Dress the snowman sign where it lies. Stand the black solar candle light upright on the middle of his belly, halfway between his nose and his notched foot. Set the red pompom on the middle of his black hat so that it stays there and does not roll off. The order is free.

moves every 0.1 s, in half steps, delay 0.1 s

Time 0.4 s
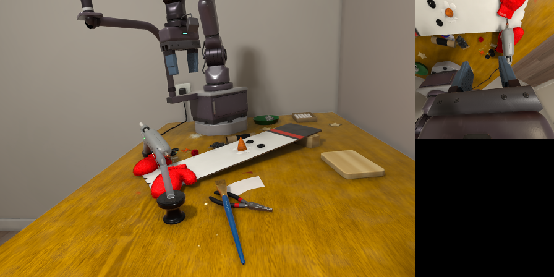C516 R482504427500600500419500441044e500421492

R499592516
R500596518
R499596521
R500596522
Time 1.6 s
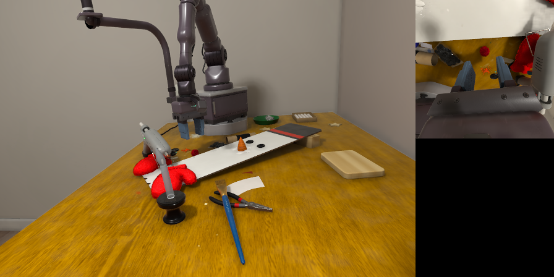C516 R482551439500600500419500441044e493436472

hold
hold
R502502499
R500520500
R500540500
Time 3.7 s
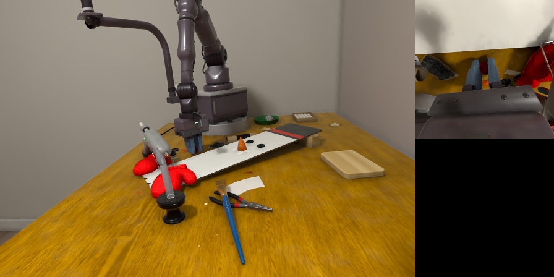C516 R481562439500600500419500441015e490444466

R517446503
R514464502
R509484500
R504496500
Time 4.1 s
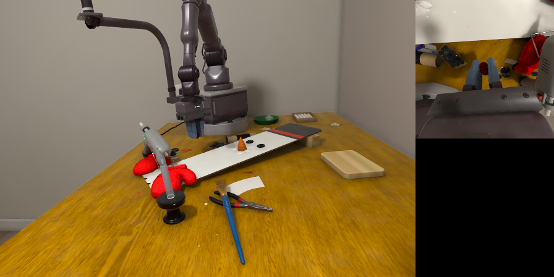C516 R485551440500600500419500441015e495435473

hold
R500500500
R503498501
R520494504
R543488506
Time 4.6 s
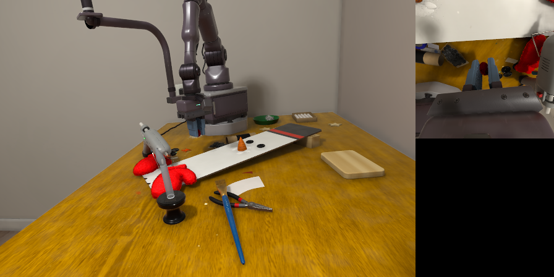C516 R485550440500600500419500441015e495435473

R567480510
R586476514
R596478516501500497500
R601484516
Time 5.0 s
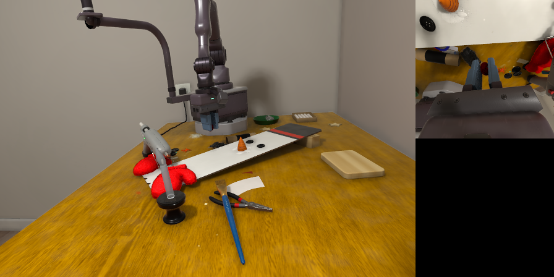C516 R499546442500600500419500441015e504431476

R603492517
R603496517502500499500
R603498517
R603500517501500497500
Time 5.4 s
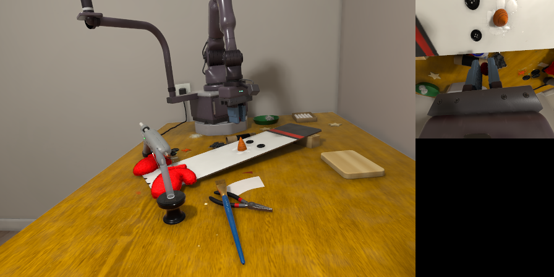C516 R521544446501600501419501442015e516429480

R603502517
R603500517501500497500
R603500517
R601502516
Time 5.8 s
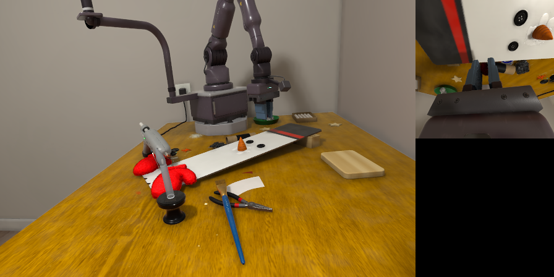C516 R543544450502600501419502442015e529430482

R594518515501500497500
R581534512
R551546509
R521548503
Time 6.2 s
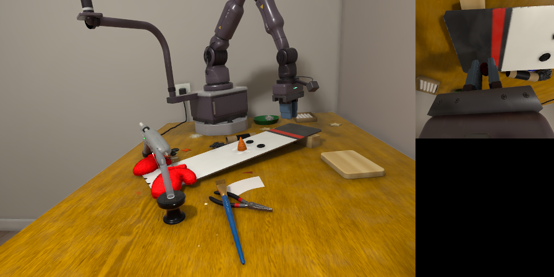C516 R564548453503600502419503442015e540434483

R504538500
R500524500500500500527
R500512500
hold
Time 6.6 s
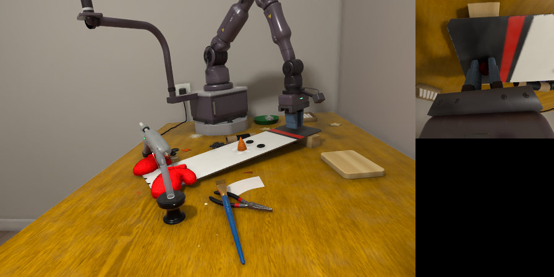C516 R566556453503600502419503442028e545440480

hold
hold
hold
hold
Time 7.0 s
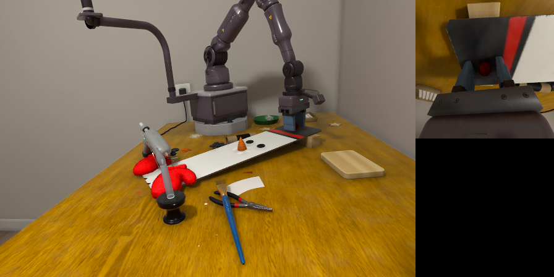C516 R566557454503600502419503442042e545441479

hold
hold
hold
hold
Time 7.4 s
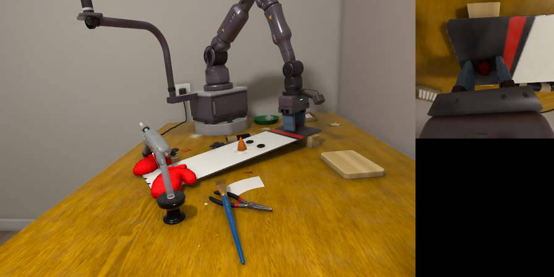C516 R566557454503600502419503442042e545441479

hold
hold
R499476498
R498448496
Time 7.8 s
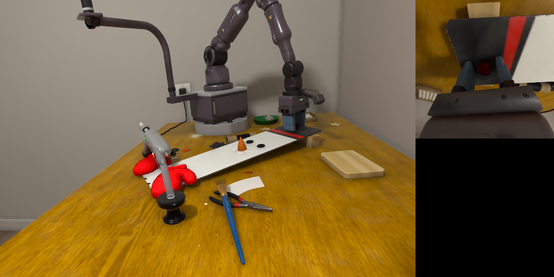C516 R566557454503600502419503442042e545441479

R490424489495508498500
R478412477489516496500
R457418461487520495500
R438432443485520496500
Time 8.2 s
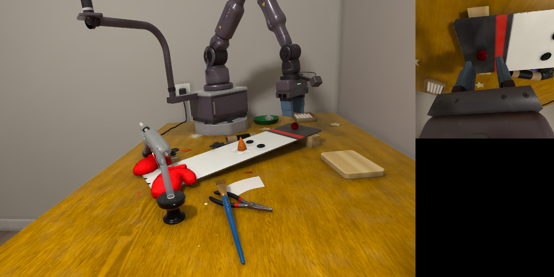C516 R564542451504600498416503446042e539431487

R426446433485520496500
R424454430486520498500
R422456429486520498500
R422456429485520496500
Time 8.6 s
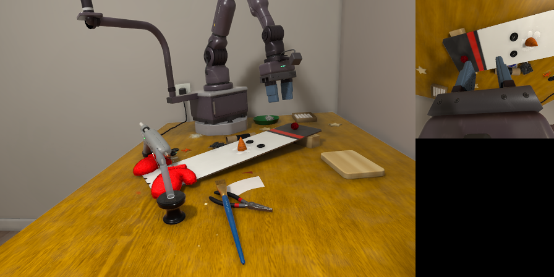C516 R549529437506599486409500460042e528424491

R422460429485522496500
R419464428485522496500
R418468426485520496500
R418472426485520496500
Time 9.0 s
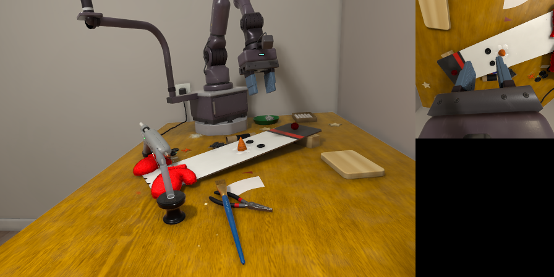C516 R532520422506596474403499475042e521423490

R418476426487520495500
R416480425485520496500
R416486425486520498500
R416490425486520498500
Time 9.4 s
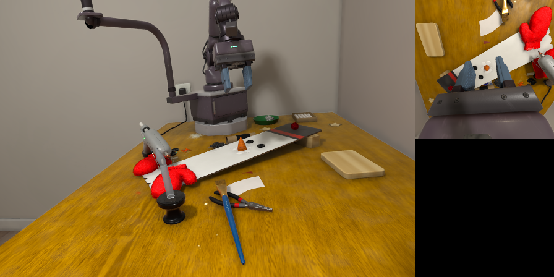C516 R514515406505593464401501489042e515425484

R416494425485520496500
R416496425485522496500
R415500423485522496500
R415504423485520496500
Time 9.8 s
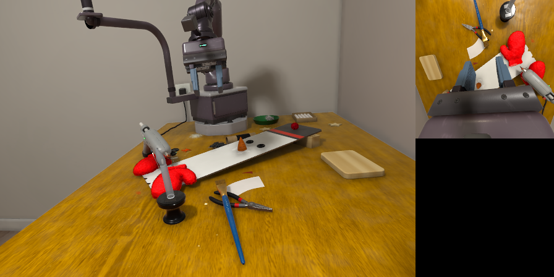C516 R496513389500589454400503505042e508431475

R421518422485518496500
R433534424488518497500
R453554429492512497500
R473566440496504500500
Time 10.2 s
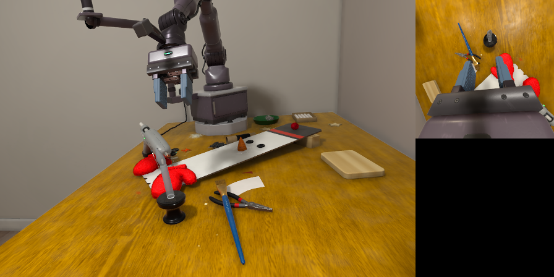C516 R478517373496584446402507519042e500443464

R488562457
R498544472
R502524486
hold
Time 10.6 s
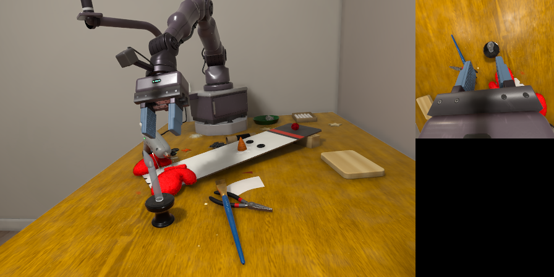C516 R474529363495583444402507520042e497458456

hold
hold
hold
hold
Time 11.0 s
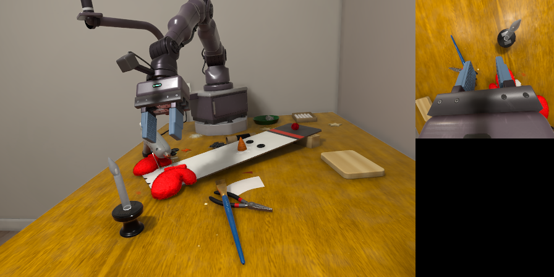C516 R474530362495583444402507520042e497459455

R480502494488504503500
R457506489474508506500
R446508488469512508500
R443506487467512509500
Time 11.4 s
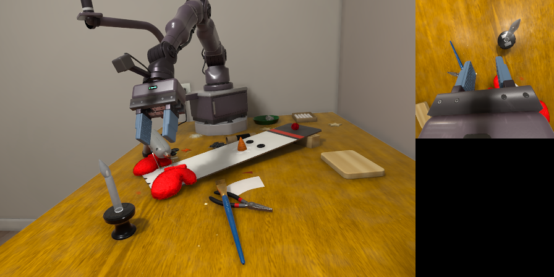C516 R470530361491577437403507522042e494459456

R443508487465512510500
R445508486467512509500
R455510484477508507500
R465510483486504504500
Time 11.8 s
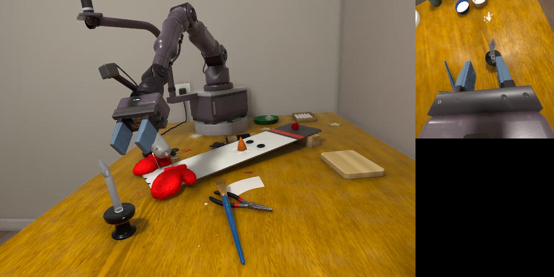C516 R458532358480558421405507529042e482463458

R483508488
hold
hold
hold
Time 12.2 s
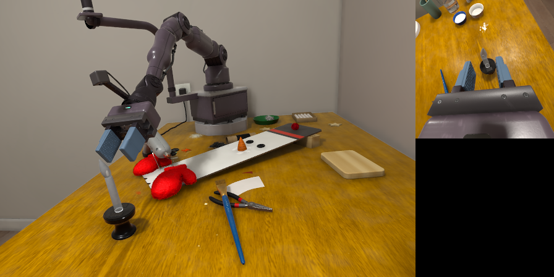C516 R454534356478553418405507531042e478468458

hold
R498508486498500501500
R494516469496500502500
R491524462496500500500
R488524461496502502500
